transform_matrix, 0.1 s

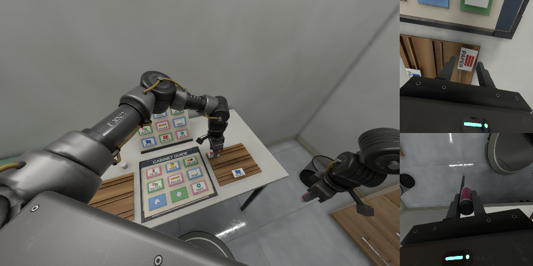R 411 -331 104, 0 0 -100, -71 71 1, 25. L 555 68 35, -2 -1 -100, 87 50 -3, 49. Base. Head 16 47. Camera 127 21 639, 66 19 -73, 28 -96 0
right matrix: -0.706 -0.708 -0.004 0.411 -0.708 0.706 0.003 -0.331 0.001 0.005 -1.000 0.104; gripper: 0.025
left matrix: -0.499 0.866 -0.025 0.555 0.867 0.499 -0.010 0.068 0.004 -0.026 -1.000 0.035; gripper: 0.049
base: 0.000 0.000 0.000
head: 0.281 0.819

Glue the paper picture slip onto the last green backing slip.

right matrix: -0.706 -0.708 -0.004 0.410 -0.708 0.706 0.003 -0.331 0.001 0.005 -1.000 0.104; gripper: 0.000
left matrix: -0.494 0.869 -0.015 0.558 0.869 0.494 -0.007 0.068 0.001 -0.016 -1.000 0.029
